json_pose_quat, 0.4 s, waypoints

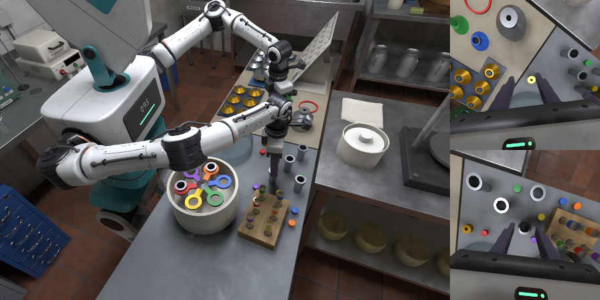R 549 54 958, 7 0 -100, 0 -100 0, 54. L 522 294 1001, 5 4 -100, 56 -83 0, 54. Base. Camera 537 -521 1654, -19 65 -73, 97 23 -4
{"right": {"position": [0.549, 0.054, 0.958], "rotation": [0.002, -0.999, 0.001, -0.035], "gripper": 0.054}, "left": {"position": [0.522, 0.294, 1.001], "rotation": [0.011, -0.955, -0.295, -0.030], "gripper": 0.054}, "base": [0.000, 0.000, 0.000]}

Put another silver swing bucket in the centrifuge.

{"right": {"position": [0.549, 0.054, 0.939]}, "left": {"position": [0.522, 0.294, 1.002], "rotation": [0.014, -0.955, -0.294, -0.028]}}
